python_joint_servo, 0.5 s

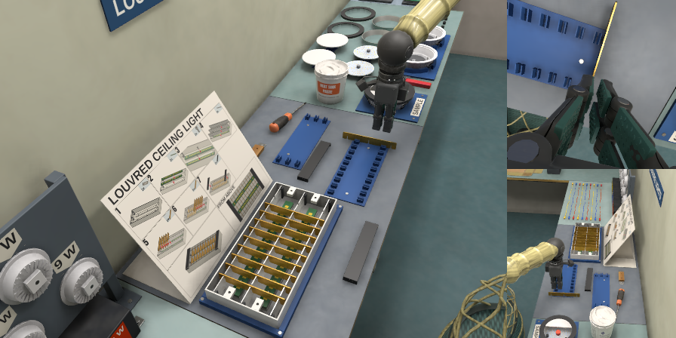R joints 113 64 52 129 87 71 -112, 560 -297 84, 1 0 -100, -11 -99 0, 8. Torso joints 607. Camera 515 743 812, 31 -69 -66, -94 -34 -8
arm.servo_j([1.978, 1.123, 0.912, 2.245, 1.522, 1.236, -1.954])
arm.gripper.move(0.008)
torso.move(0.607)

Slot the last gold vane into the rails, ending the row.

arm.servo_j([1.978, 1.116, 0.913, 2.246, 1.524, 1.234, -1.947])
arm.gripper.move(0.009)
